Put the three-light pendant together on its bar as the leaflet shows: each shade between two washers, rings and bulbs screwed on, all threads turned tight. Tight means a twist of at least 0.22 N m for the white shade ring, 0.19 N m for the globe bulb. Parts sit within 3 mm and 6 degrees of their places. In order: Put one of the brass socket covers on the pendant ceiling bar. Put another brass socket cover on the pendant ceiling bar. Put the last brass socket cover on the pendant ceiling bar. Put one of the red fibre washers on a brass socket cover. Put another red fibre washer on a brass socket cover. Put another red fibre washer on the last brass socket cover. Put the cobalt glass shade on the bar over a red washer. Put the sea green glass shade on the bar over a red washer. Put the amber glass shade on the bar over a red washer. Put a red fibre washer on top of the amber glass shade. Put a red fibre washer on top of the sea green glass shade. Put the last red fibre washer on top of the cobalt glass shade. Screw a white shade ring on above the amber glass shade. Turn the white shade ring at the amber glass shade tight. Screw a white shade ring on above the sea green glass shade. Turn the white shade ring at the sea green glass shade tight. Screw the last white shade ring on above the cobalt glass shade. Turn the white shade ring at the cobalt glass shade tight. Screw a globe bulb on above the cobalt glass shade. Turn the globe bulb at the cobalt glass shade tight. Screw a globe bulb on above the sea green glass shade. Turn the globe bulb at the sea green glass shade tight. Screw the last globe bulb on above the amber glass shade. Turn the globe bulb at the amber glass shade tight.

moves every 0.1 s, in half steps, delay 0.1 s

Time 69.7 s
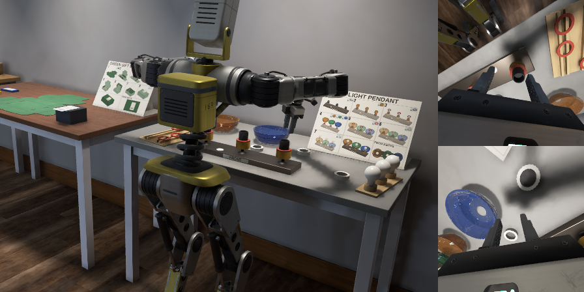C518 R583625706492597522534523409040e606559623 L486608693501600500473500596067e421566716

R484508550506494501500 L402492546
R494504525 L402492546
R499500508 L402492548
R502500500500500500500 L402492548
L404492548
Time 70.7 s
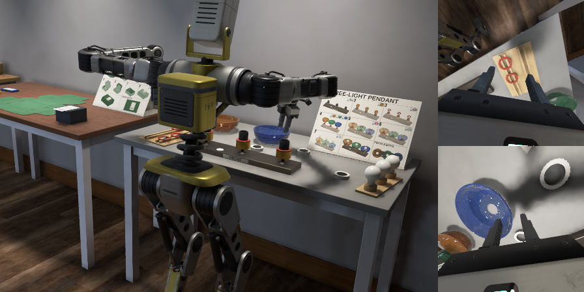C518 R580627716490597524537526411040e600563633 L435604717501600500473500596067e379555673

L454496523
L476498511
hold
hold
hold
R497516504
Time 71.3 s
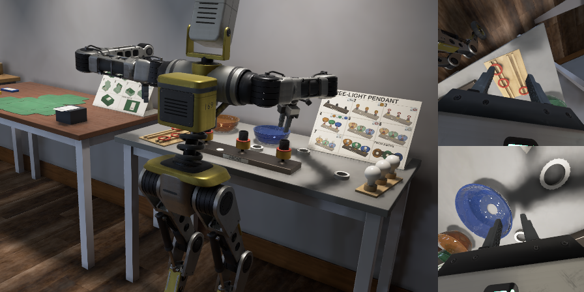C518 R580627716490597524537526411040e600562633 L424603723500600500473500596067e377554668

R497536508
R495546509
R494544511
R497536510
R497528508
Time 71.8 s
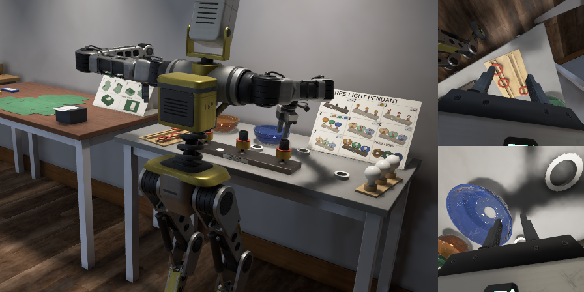C518 R579635717490597524537526411040e597567635 L424603723500600500473500596067e377554668

R499516504
R500506502
hold
R498500500500500500460
hold
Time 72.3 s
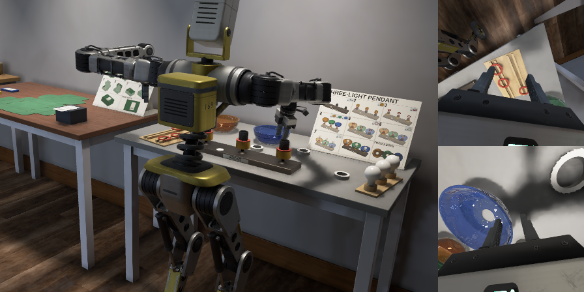C518 R578639719490597524537526411040e596569636 L424603723500600500473500596067e377554668

hold
hold
hold
hold
R502476488502498500500
R502452472e529464472
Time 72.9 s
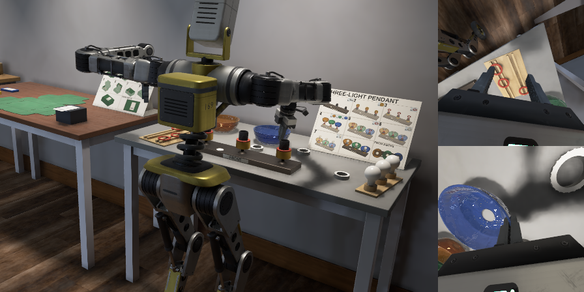C518 R578639719490597523537525411002e596569636 L424603723500600500473500596067e377554668

R505440442502498500500
R503444413500496500500
R505448400500496502500
R505450398502496502500
R505454398502496502500
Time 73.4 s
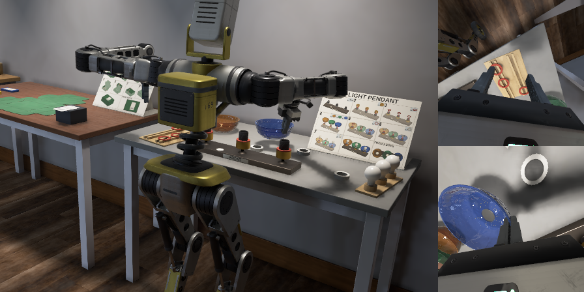C518 R579626701490597523540525412002e607560621 L424603723500600500473500596067e377554668

R503454397500496500500
R504454395500496500500
R506454396500496502500
R506454396500496502500
R505456398500496500500
